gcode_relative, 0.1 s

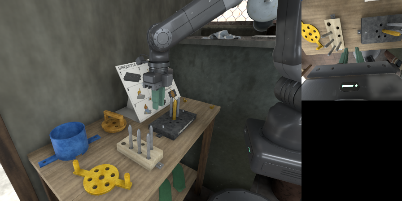R 504 139 180, 0 -1 -100, -26 -97 1, 22. Camera 332 614 418, 36 -84 -41, -92 -39 0

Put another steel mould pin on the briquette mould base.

G91 G1 X-0.2 Y18.2 Z-3.5 A0.0 B0.0 C0.0 S22.4
